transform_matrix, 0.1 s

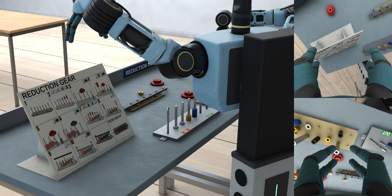R 478 -262 166, 6 6 -100, -65 76 1, 29, tips 19 -23 131, 19 23 131, -19 22 131, -19 -22 131. L 431 381 388, 0 0 -100, 0 -100 0, 112, tips 19 66 131, 19 -66 131, -19 -66 131, -19 66 131. Base. Camera -1076 1028 733, 81 -48 -34, -51 -86 0
right matrix: -0.760 -0.647 0.059 0.478 -0.645 0.762 0.057 -0.262 -0.082 0.005 -0.997 0.166; gripper: 0.029; thumb: 0.019 -0.023 0.131; index: 0.019 0.023 0.131; middle: -0.019 0.022 0.131; ring: -0.019 -0.022 0.131
left matrix: 1.000 0.000 -0.002 0.431 0.000 -1.000 -0.001 0.381 -0.002 0.001 -1.000 0.388; gripper: 0.112; thumb: 0.019 0.066 0.131; index: 0.019 -0.066 0.131; middle: -0.019 -0.066 0.131; ring: -0.019 0.066 0.131
base: 0.000 0.000 0.000

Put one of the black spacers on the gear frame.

right matrix: -0.853 -0.508 0.120 0.483 -0.503 0.861 0.073 -0.272 -0.141 0.002 -0.990 0.126; gripper: 0.030; thumb: 0.019 -0.024 0.132; middle: -0.019 0.023 0.131
left matrix: 1.000 0.000 -0.001 0.431 0.000 -1.000 0.000 0.381 -0.001 0.000 -1.000 0.388
